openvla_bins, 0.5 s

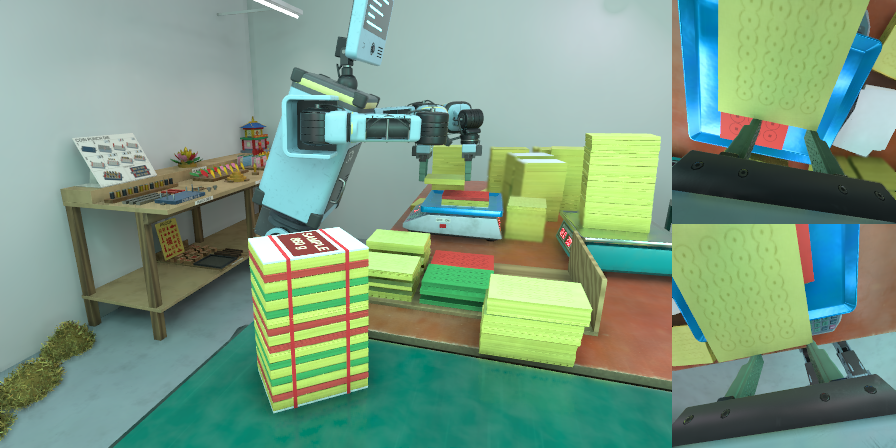R 327 -178 1586, 0 96 27, -31 26 -91, 60. L 494 -179 1577, 4 96 26, 31 -26 91, 60. Base. Camera 464, -2 -96 -27

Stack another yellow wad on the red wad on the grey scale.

128 128 128 128 128 128 140 128 128 128 128 128 128 139 128 127 128
